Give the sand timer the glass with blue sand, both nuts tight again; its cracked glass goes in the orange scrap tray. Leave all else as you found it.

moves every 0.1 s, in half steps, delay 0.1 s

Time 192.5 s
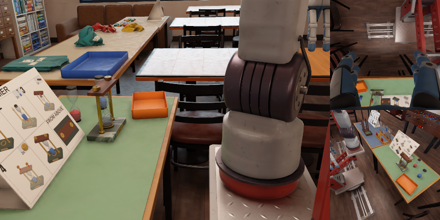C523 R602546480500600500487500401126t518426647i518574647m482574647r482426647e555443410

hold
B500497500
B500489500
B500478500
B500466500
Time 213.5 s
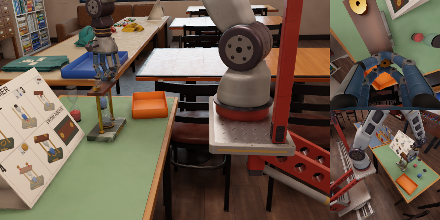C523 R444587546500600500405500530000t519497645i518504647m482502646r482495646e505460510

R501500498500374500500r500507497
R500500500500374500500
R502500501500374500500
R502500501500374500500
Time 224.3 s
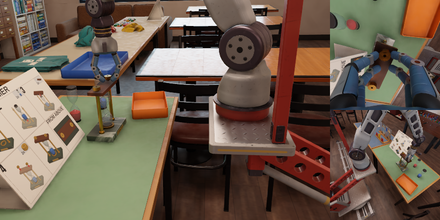C523 R445586541500600500598500519023t519480647i518519647m482515646r482482646e506458508

R512500503500426500500t500506499
R516500509500390500500m500498500
R516500511500378500500i500493498
R513500513500374500500
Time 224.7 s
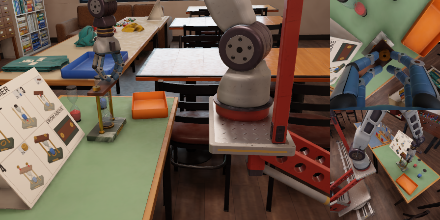C523 R448586543500600500566500575022t519481647i518519646m482511644r482486644e507458508

R509500518500374500500
R504500519500374500500
R501500520500376500500
R496500519500376500500
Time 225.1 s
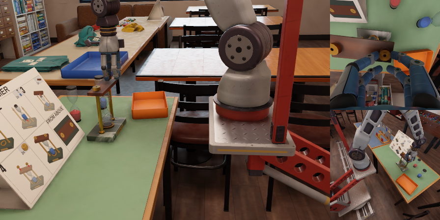C523 R449586546500600500483500599022t519481647i518519647m482510645r482486644e508458510

R492500519500374500500
R487500515500374500500
R485500511500374500500
R483500508500376500500
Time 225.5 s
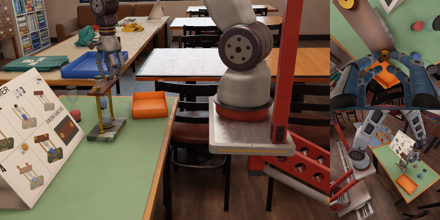C523 R447586550500600500413500548022t519481647i518519647m482510645r482486644e506460512

R482500505500376500500
R480500501500374500500
R481500496500374500500
R481500492500374500500
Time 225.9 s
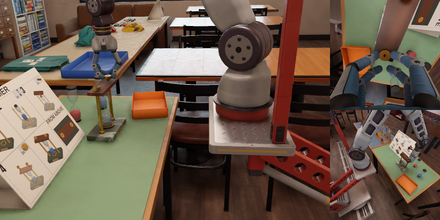C523 R443586550500600500407500463022t519481647i518519647m482510645r482486644e504461513

R485500487500376500500
R487500484500376500500
R491498482499376502500
R495500482499374502500
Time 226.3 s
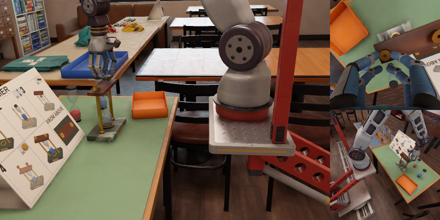C523 R440586547500600500470500404022t519481647i518519647m482510645r482486644e502462511

R501500481500374500500
R504500481500376500500
R510498482500376500500
R511496488500402500500
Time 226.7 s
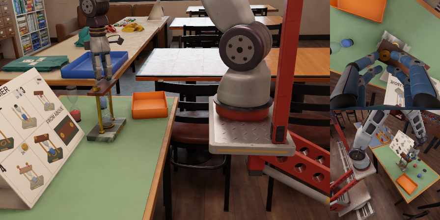C523 R441586543500600500556500417022t519481647i518519647m482510645r482486644e503460509

R506490495500448500500
R501488498
hold
R500498500
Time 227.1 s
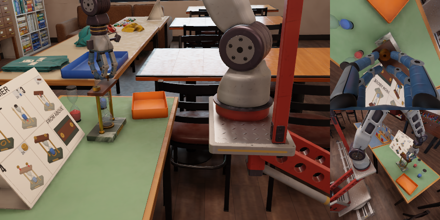C523 R442584542500600500573500432022t519481647i518519647m482510645r482486644e504459508

hold
hold
R501478498
R502458494500508500500t500506497i501493498
R503446471500532500500
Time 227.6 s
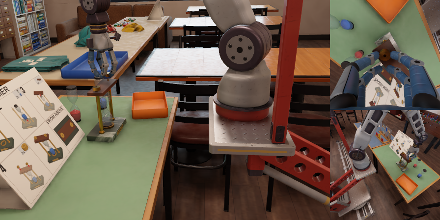C523 R442580542500600500572500430022t519481647i518519647m482510645r482486644e507458507

R508454442500560500500
R516472406500582500500
R519494384500592500500
R518516372500586500500
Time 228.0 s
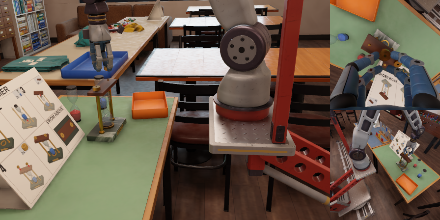C523 R444574525500600500527500404022t519481646i518519647m482510645r482486644e513452497

R518530372500576500500
R516544375498568499500
R515552379497564501500
R513560383497560501500
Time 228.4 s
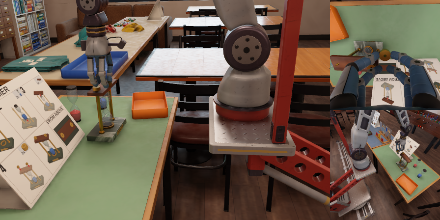C523 R448582499500600501477501403022t519481646i518519647m482510645r482486644e513451488

R512566384497560501500t500505499i501493498
R508574389498560499500
R509580395500562500500i501493498
R509590402500566500500i501493498
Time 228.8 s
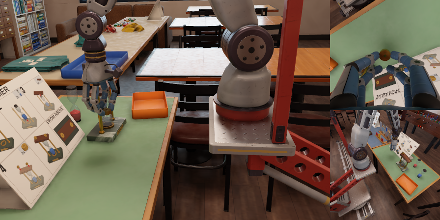C523 R450597476500600501439501421022t519481647i518519647m482510645r482486644e503456478

R507596408499572502500i501493498
R504602423497574501500i501493498
R503604439497568501500i501493498
R500594461499550502500i501493498
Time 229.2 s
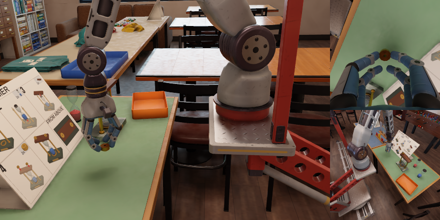C523 R451617460501600500408501460022t519481647i518519647m482510645r482486644e488468466

R499578477499530502500i501493498
R500558490499514502500i501493498
R499546497i501493498
R500534500i501493498
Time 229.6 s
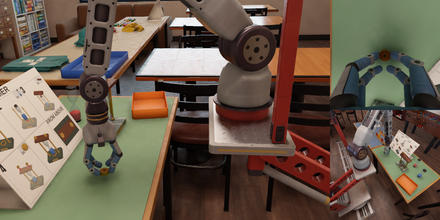C523 R451631456500600500404500474022t519481647i518519647m482510645r482486644e479478462

R499526502i501493498
R500514500i502493498
R500504500i502493498
Ri502493498
